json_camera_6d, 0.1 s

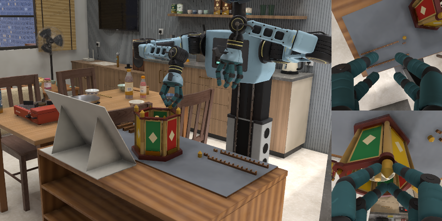R 15 -31 1600, -18 97 -15, 92 12 -38, 14, tips 18 -14 131, 19 16 131, -19 7 131, -19 -5 131. L 232 -101 1407, -17 97 18, -45 -24 86, 24, tips 19 20 131, 19 -20 131, -19 -20 131, -19 20 131. Base. Camera 590, 2 -97 -25
{"right": {"position": [0.015, -0.031, 1.600], "rotation": [0.352, 0.204, 0.914, 0.918, 0.117, -0.379], "gripper": 0.014, "thumb": [0.018, -0.014, 0.131], "index": [0.019, 0.016, 0.131], "middle": [-0.019, 0.007, 0.131], "ring": [-0.019, -0.005, 0.131]}, "left": {"position": [0.232, -0.101, 1.407], "rotation": [-0.878, -0.070, -0.474, -0.448, -0.235, 0.863], "gripper": 0.024, "thumb": [0.019, 0.020, 0.131], "index": [0.019, -0.020, 0.131], "middle": [-0.019, -0.020, 0.131], "ring": [-0.019, 0.020, 0.131]}, "base": [0.000, 0.000, 0.000]}

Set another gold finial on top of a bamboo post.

{"right": {"position": [0.015, -0.030, 1.600], "rotation": [0.352, 0.204, 0.914, 0.918, 0.116, -0.379], "gripper": 0.018, "thumb": [0.018, -0.017, 0.131], "index": [0.019, 0.019, 0.131], "middle": [-0.019, 0.010, 0.131], "ring": [-0.019, -0.008, 0.131]}, "left": {"position": [0.231, -0.101, 1.407], "rotation": [-0.878, -0.070, -0.474, -0.448, -0.235, 0.863], "gripper": 0.024, "thumb": [0.019, 0.019, 0.131], "index": [0.019, -0.020, 0.131], "middle": [-0.019, -0.020, 0.131], "ring": [-0.019, 0.019, 0.131]}, "base": [0.000, 0.000, 0.000]}
